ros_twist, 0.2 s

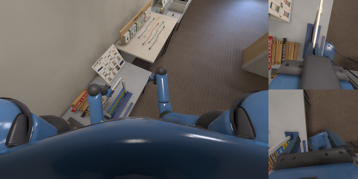R 502 -198 305, 14 2 -99, -35 -93 -7, 94. L 395 173 373, 36 -21 -91, -50 -87 0, 9. Base. Camera 91 -2 1039, 43 -1 -90, -3 -100 0

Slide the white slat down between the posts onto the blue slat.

right_twist: {linear: {x: 0.000, y: 0.000, z: 0.000}, angular: {x: 0.00, y: 0.00, z: 0.00}}
right_gripper: {position: 0.094}
left_twist: {linear: {x: -0.005, y: -0.029, z: -0.019}, angular: {x: 0.02, y: 0.00, z: 0.01}}
left_gripper: {position: 0.000}
cmd_vel: {linear: {x: 0.000, y: 0.000}, angular: {z: 0.00}}
